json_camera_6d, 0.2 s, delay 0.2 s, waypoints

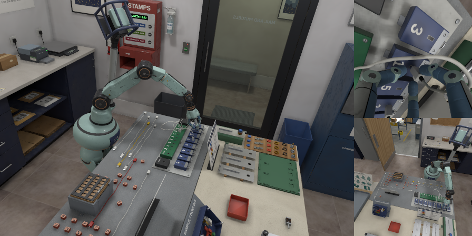R 144 66 1959, 28 86 42, 91 -10 -40, 26, tips 0 -21 147, 19 10 147, -18 11 146. Base. Camera 2023, 8 -85 -53
{"arm": {"position": [0.144, 0.066, 1.959], "rotation": [0.309, -0.493, 0.813, 0.910, -0.096, -0.404], "gripper": 0.026, "thumb": [0.000, -0.021, 0.147], "index": [0.019, 0.010, 0.147], "middle": [-0.018, 0.011, 0.146]}, "base": [0.000, 0.000, 0.000]}

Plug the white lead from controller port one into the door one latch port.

{"arm": {"position": [0.148, 0.058, 1.955], "rotation": [0.309, -0.482, 0.820, 0.945, 0.054, -0.324], "gripper": 0.026, "thumb": [0.000, -0.021, 0.146], "index": [0.018, 0.010, 0.146], "middle": [-0.019, 0.011, 0.146]}, "base": [0.000, 0.000, 0.001]}
